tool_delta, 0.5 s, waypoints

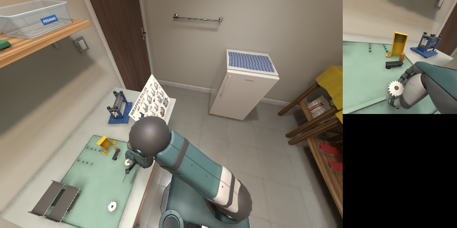R -279 781 196, -38 89 -25, -55 0 83, 26, tips 15 18 125, 15 75 126, 6 43 74. Base. Camera 803, 0 80 60, 100 0 0

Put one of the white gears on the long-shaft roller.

R500500500500500500480t501519496i502479495m500500495 B500500500
